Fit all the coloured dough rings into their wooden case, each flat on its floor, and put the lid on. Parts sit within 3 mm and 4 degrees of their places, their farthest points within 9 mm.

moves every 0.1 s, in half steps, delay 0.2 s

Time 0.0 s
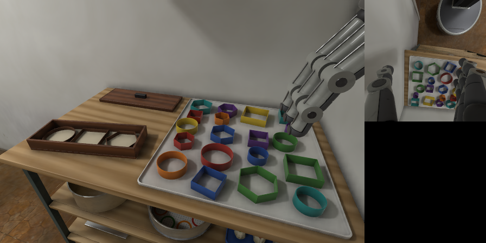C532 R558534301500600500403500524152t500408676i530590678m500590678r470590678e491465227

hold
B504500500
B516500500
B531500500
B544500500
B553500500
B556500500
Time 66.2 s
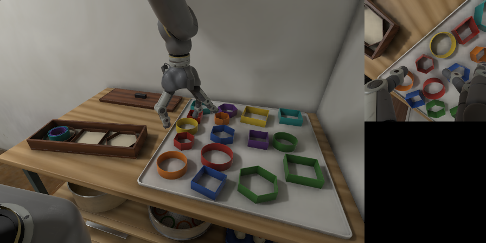C532 R504588392502600501586498550086t500445676i530622659m500553678r470616665e468458321

R605502494r500505496
R605502491502500499500r500505496
R605504491e555532499
R605504494
R606504493
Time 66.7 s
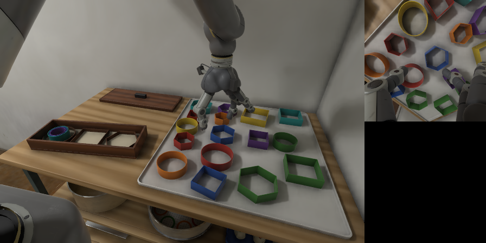C532 R530589390502600501586498551086t500445676i530622659m500553678r470623659e479464323

R605506494
R605508494
R605508494
R605510494
R602514493
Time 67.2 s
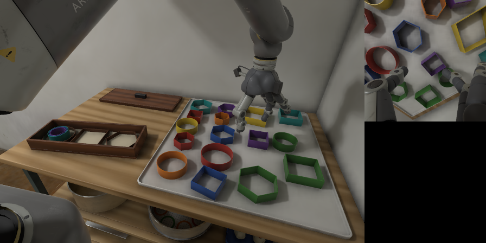C532 R559590388501600501586498551086t500445676i530622659m500553678r470625657e494476324

R593520493
R580526495
R548528498
R522526500501498497500
R507512501
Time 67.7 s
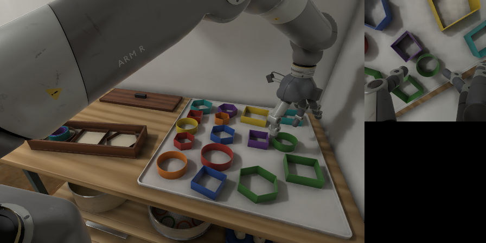C532 R585597386501600501586498551086t500445676i530622659m500553678r470625657e509499327

hold
hold
hold
R497508499t500501500i500502498m500499500
R497516499t500504500i500501499m500494500r500497503
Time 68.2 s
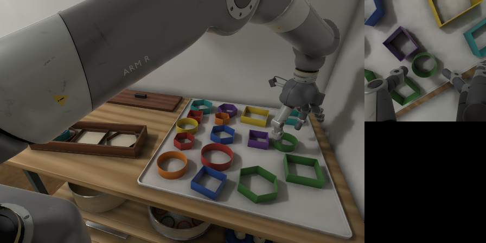C532 R586598387502600502585497552086t500445676i530622659m500553678r470625657e510501327

R497522499t500501500i500502498m500499500r500500499
R500526500i500504496
R500524500r500501499
R500516500m500501500r500505496
R498508501r500505496
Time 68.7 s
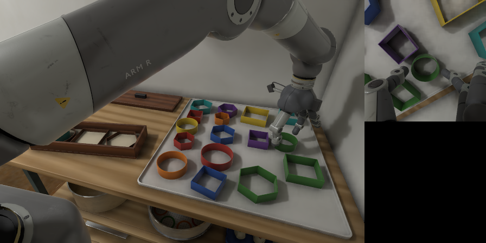C532 R585604386502600501585497552082t500446676i530621660m500552678r470621660e510502328

Rr500503497
hold
Rt500504500i500503497m500496500
Rt500505500m500495500
Rm500495500r500502498
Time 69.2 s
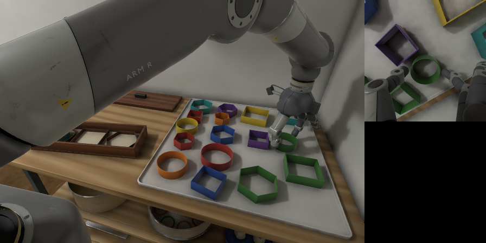C532 R585605386502600502585497552082t500446676i530622660m500552678r470623659e510503328

Rt500505500m500495500
Rt500505500m500495500
Rt500501500m500499500
Rt500503500i500502498m500494500r500501499
Rt500504499i500498502m500493499r500497502
R500498500i500496503m500492499r500495504
R500488500t500505499i500495504r500495504
R500472500i500496503r500498502
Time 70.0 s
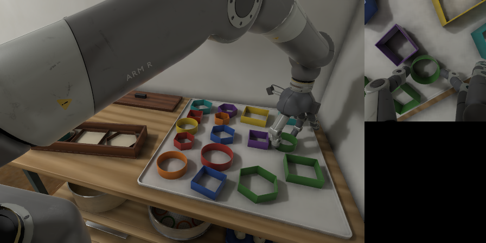C532 R585605386502600502585497552072t500451676i530619662m500546678r470618663e510503328

R493454499t500505500i500494504
R480440501i500496503
R448446504i500496503r500499500
R415458505i500496503e457418486
R397472506i500498501r500498501e452418484
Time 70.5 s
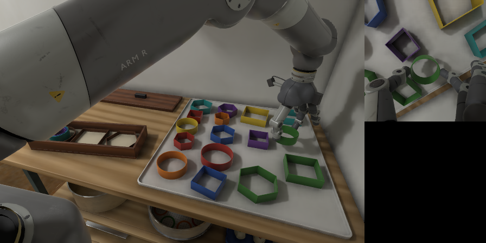C532 R582595387503600502585497552072t500451676i530612667m500546678r470613667e506492326

R395480506r500495503
R394488507499502503500r500493504
R394492507i500498501
R394492507i500496502r500495503
R395492506
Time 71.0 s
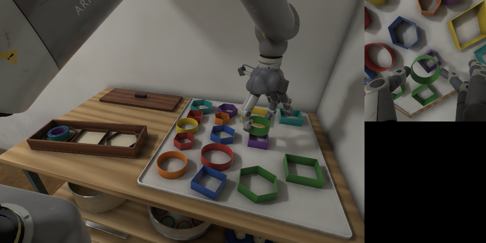C532 R557589388503600502586497552072t500451676i530609669m500546678r470608669e494475323

R395494506i500496502
R394496507
R394496507
R395496506
R395496506
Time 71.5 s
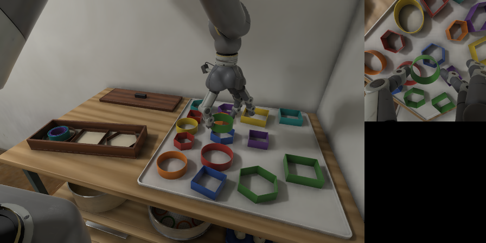C532 R528587390502600502586497551072t500451676i530604671m500546678r470603672e479463322

R394498507498502501500
R394498507
R395498509e462482492
R395498506
R395498506
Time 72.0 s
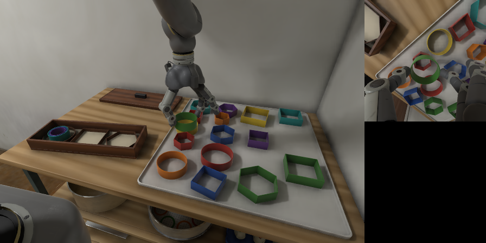C532 R498587392502600501586497550072t500451676i530604672m500546678r470603672e465456321

R394500507
R394500507
R394500507
R394500507
R395500506501502502500
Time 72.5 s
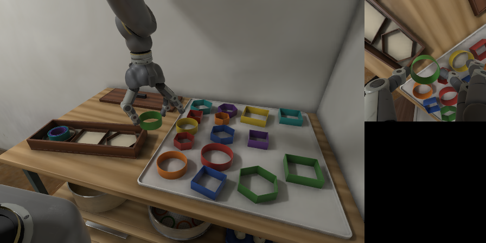C532 R469586394502600501586497550072t500451676i530604672m500546678r470603672e454453320

R396500508
R395500509
R394502507
R394502507
R395502506
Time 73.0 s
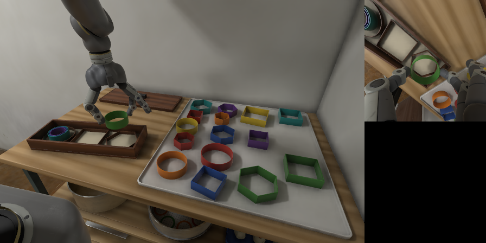C532 R440586396502600501587498549072t500451676i530604672m500546678r470603672e443452321

R395502506
R394504507e466514522
R394506507e464516523
R397508506e461518525
R406512505e461520525
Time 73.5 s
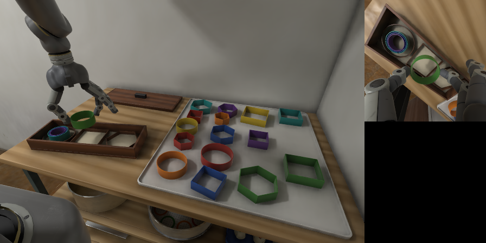C532 R410587398502600501587498549072t500451676i530604672m500546678r470603672e433454326

R417518504e464522525
R445520503e474520520
R472520503e485514514
R492512502e495506507
Re499502503
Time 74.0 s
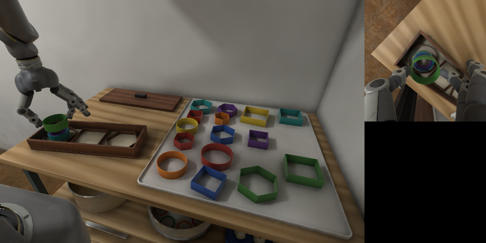C532 R387591400502600501587498550072t500451676i530604672m500546678r470603672e423460332

R502498499500502500500
hold
hold
R500506500
R501512502
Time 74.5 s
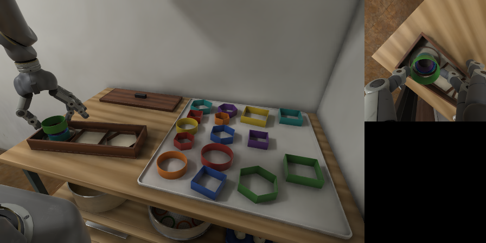C532 R386593400502600501587498549072t500451676i530604672m500546678r470603672e422460333

R501516502
R501516502
R502516499
R502520499
R500524500
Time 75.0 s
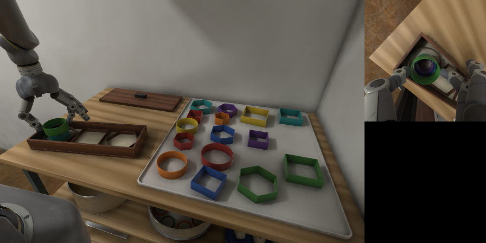C532 R386596400502600501587498549072t500451676i530604672m500546678r470603672e421462335

R500526500
R500524500
R499520498
R500512500
hold
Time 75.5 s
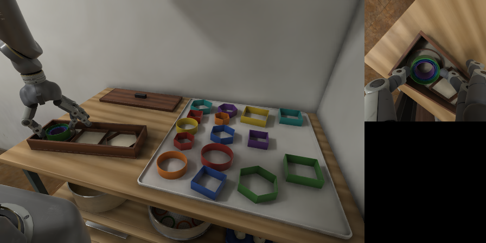C532 R386602400502600501587498549072t500451676i530604672m500546678r470603672e420465338

hold
Rt500504500i500499501m500495500
Rt500501500i500499500m500498500
Rt500499500i500500499m500501500
Rt500498500i500501500m500502500
Rt500496500m500503500
Rm500503500
Ri500500499r500501499
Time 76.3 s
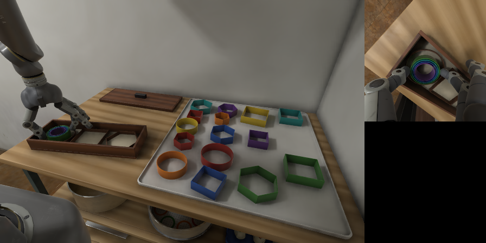C532 R386604400502600501587498549075t500450676i530605671m500548678r470603672e420465339

Rt500499500i500510493r500511493
R500498500i500513491r500516489
R500486500i500515490r500515489
R502472499t500496500i500511491m500504500r500512491
R512452501t500493500i500508494m500507500r500508494
